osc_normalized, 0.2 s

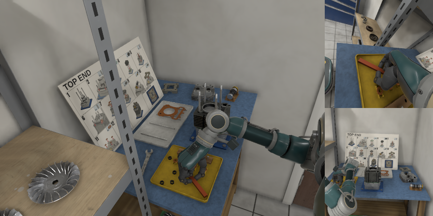R 384 -238 800, -5 17 -98, 63 77 10, 3, tips 18 34 106, 18 59 108, 6 44 74, -10 40 66, -22 40 59. Base. Camera 206 216 1443, 41 -72 -57, -90 -43 -10

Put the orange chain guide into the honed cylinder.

[0.003, 0.000, 0.025, 0.000, 0.000, 0.000, 1.00, 0.000, 0.008, 0.000, 0.000, 0.000, 0.000, 0.000, 0.000, -0.010, 0.000, 0.000, -0.006, 0.003, 0.000, -0.007, 0.000, 0.000, 0.000]
